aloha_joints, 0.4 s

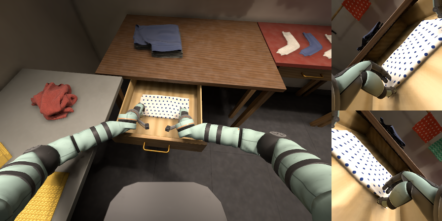R joints 48 28 -75 83 15 -80 120, 526 -88 653, 23 -3 -97, 96 -12 23, 21, tips 13 23 105, 17 56 105, 3 56 105. L joints 40 33 -59 83 8 -53 87, 552 130 653, 23 -3 -97, -96 12 -23, 21, tips 12 -23 105, 18 -56 106, 3 -56 105. Torso joints 212. Base. Head 0 49. Camera 154 0 1320, 53 0 -85, 0 -100 0
[0.690, 0.579, -1.030, 1.443, 0.138, -0.926, 1.517, 0.25, 0.012, -0.023, 0.105, 0.018, -0.056, 0.106, 0.003, -0.056, 0.105, 0.846, 0.484, -1.305, 1.456, 0.265, -1.394, 2.088, 0.25, 0.013, 0.023, 0.105, 0.017, 0.056, 0.105, 0.003, 0.056, 0.105, 0.212, 0.000, 0.000, 0.000, -0.001, 0.848]

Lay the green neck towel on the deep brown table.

[0.686, 0.638, -1.017, 1.586, 0.246, -1.048, 1.505, 0.38, 0.012, -0.018, 0.105, 0.018, -0.061, 0.106, 0.003, -0.061, 0.105, 0.851, 0.528, -1.283, 1.593, 0.360, -1.511, 2.086, 0.38, 0.012, 0.017, 0.105, 0.017, 0.061, 0.105, 0.003, 0.062, 0.105, 0.212, 0.000, 0.000, 0.000, -0.001, 0.847]
